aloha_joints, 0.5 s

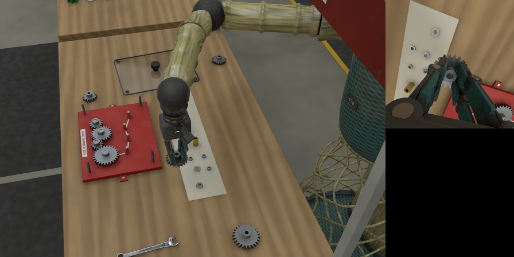R joints 88 27 96 96 89 95 -24, 754 13 111, -1 1 -100, 100 5 -1, 19. Torso joints 627. Base. Camera 904 879 1090, -16 -69 -71, -98 22 0
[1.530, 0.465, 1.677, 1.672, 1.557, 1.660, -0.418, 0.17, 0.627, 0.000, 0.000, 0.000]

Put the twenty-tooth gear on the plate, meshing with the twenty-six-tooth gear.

[1.548, 0.499, 1.667, 1.458, 1.555, 1.653, -0.709, 0.10, 0.624, 0.000, 0.000, 0.000]
